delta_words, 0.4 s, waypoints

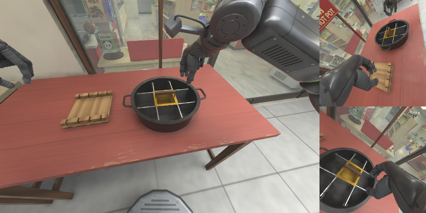R 98 214 340, -2 100 2, -10 -2 99, 36, tips 15 21 125, 24 73 126, 6 72 125, -10 39 63, -21 39 57. L -378 161 241, 0 100 0, -65 0 -76, 18, tips 15 -30 124, 23 -63 125, 6 -63 125, -10 -40 66, -22 -40 59. Base. Camera 436, 0 74 67, 100 0 0

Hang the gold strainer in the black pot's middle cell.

R right 34 up 16 near 24 tipaway 0 open 1t500499500i500500500m500500500r500500501l500500502 L left 1 open 1t500500500i499500500m501500500r500500499l500500500 B500500500
